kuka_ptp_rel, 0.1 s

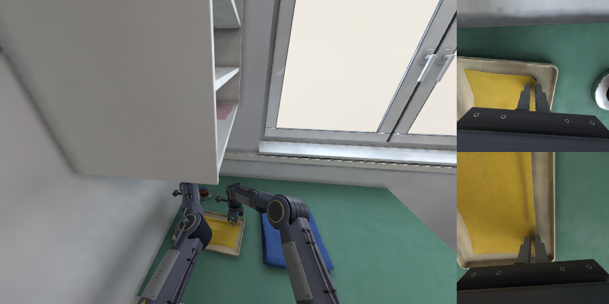R joints -11 74 7 51 -30 63 -47, 626 -39 23, 0 0 -100, 97 -25 0, 7. L joints -17 93 -87 34 69 80 61, 683 182 23, 0 0 -100, 97 -25 0, 9. Torso joints 530. Base. Camera 66 -1 770, 87 -1 -49, -1 -100 0

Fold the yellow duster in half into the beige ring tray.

R: GRIP(20.2)
L: PTP_REL {A1 -0.03, A2 -0.01, A3 0.00, A4 0.05, A5 0.00, A6 -0.01, A7 -0.02}
L: GRIP(20.2)
